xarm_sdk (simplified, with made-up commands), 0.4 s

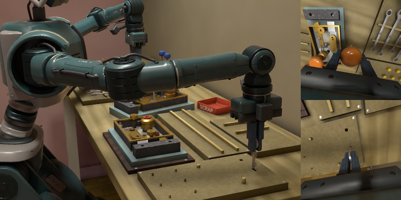R 558 -446 63, 0 1 -100, 98 20 0, 5. L 340 232 148, 0 0 -100, -20 98 0, 51. Base. Camera 201 -1373 460, 11 96 -27, 99 -13 -3
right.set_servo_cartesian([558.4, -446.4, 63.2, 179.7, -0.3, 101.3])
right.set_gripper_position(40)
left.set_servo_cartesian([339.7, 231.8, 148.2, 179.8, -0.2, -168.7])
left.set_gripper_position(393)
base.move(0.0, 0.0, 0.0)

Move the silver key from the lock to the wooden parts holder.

right.set_servo_cartesian([558.4, -446.4, 53.6, 179.7, -0.2, 101.3])
right.set_gripper_position(0)
left.set_servo_cartesian([339.6, 231.8, 148.8, 179.8, -0.2, -168.7])
left.set_gripper_position(316)
